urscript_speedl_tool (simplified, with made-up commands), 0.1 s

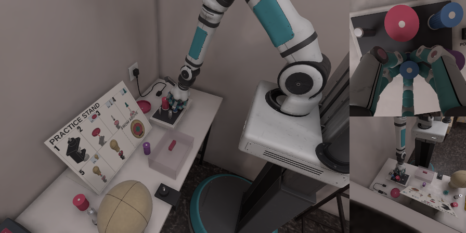R 21 672 780, -24 95 19, 97 24 5, 23, tips 0 -17 146, 18 -5 146, 12 17 145, -12 17 146, -17 -5 145. Base. Camera 772, 2 70 71, 100 -3 0

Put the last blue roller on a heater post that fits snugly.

speedl(in_tool([0.006, 0.002, -0.005, 0.00, 0.00, 0.00]), a=5)
rq_move(216)
set_thumb([0.000, -0.086, 0.040])
set_index([0.114, -0.051, 0.054])
set_middle([0.103, 0.127, 0.086])
set_ring([-0.092, 0.144, 0.084])
set_little([-0.150, -0.067, 0.084])
set_base([0.000, 0.000, 0.00])
